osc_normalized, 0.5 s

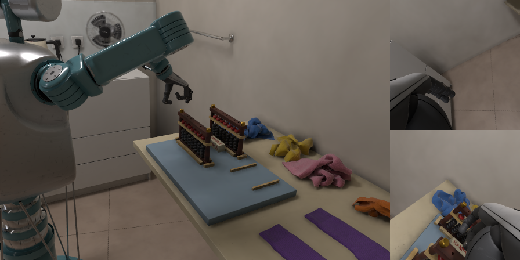R 540 -225 991, 0 0 -100, 91 -41 0, 34, tips 16 18 107, 14 89 112, 7 43 74. L 318 344 825, -14 0 -99, -99 0 14, 96, tips 15 12 123, 21 -106 124, 4 -106 125. Base. Camera -330 -959 1385, 74 54 -40, 61 -79 4

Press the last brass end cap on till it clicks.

[-0.399, 0.180, 0.251, 0.000, 0.000, 0.000, 0.41, 0.000, 0.000, 0.000, 0.009, -0.051, -0.017, 0.000, 0.000, 0.000, 0.000, 0.000, 0.000, 0.000, 0.000, 0.000, -1.00, 0.000, 0.000, 0.000, 0.000, 0.000, 0.000, 0.000, 0.000, 0.000, 0.000, 0.000, 0.000]
